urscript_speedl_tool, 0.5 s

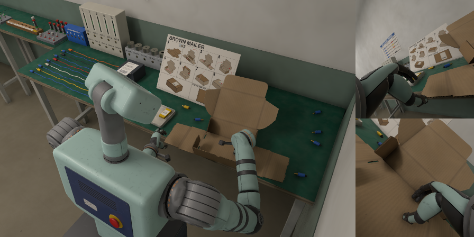R 206 1021 848, -11 99 7, 36 -2 93, 39, tips 13 14 105, 18 66 105, 3 66 105. L -110 994 892, 38 74 55, 13 55 -82, 43, tips 12 -11 105, 17 -67 105, 4 -67 105. Base. Camera 1037, -4 70 72, 100 5 0

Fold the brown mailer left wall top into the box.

speedl(in_tool([0.000, 0.000, 0.000, 0.00, 0.00, 0.00]), a=5) # right
rq_move(96) # right
set_thumb([0.000, -0.002, 0.000]) # right
set_index([0.000, 0.000, 0.000]) # right
set_middle([0.000, 0.000, 0.000]) # right
speedl(in_tool([-0.046, 0.018, 0.047, 0.27, -0.20, -0.08]), a=5) # left
rq_move(118) # left
set_thumb([0.000, 0.000, 0.000]) # left
set_index([0.000, 0.000, 0.000]) # left
set_middle([0.000, 0.000, 0.000]) # left
set_base([0.000, 0.000, 0.000])
